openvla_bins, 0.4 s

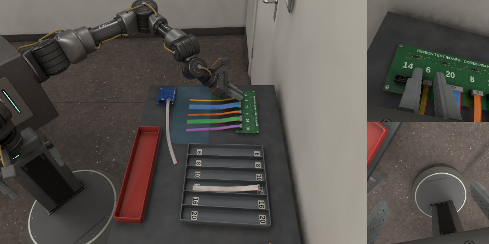R -353 131 670, 10 67 74, -71 56 -42, 110. L 214 -103 1066, 84 42 34, -10 74 -66, 17. Camera 774, -10 -67 -74

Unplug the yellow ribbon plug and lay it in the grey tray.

128 128 128 128 128 128 255 128 128 128 128 128 128 0
